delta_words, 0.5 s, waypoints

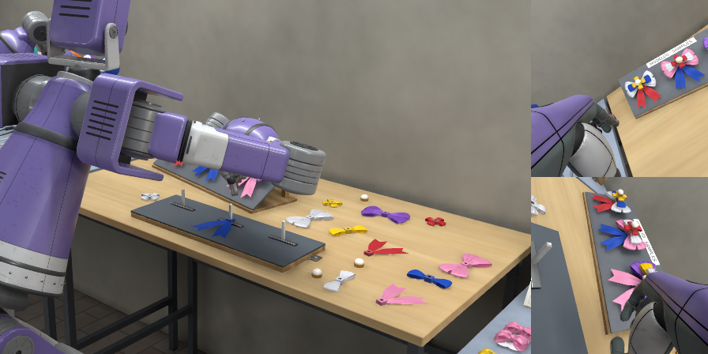R -53 617 1720, 30 95 6, 2 -7 100, 13, tips 17 27 107, 18 67 108, 6 44 75, -10 40 66. L -485 440 1931, 0 100 0, -62 0 -79, 96, tips 15 12 123, 21 -106 124, 4 -106 125, -13 -107 122. Base. Camera 690, 1 32 95, 100 -3 0

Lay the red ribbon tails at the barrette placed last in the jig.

R right 90 down 10 near 40 tipaway 1 cw 36 tipleft 6 open 1t500500500i501499500m500500500r500501499 L right 0 B501500500
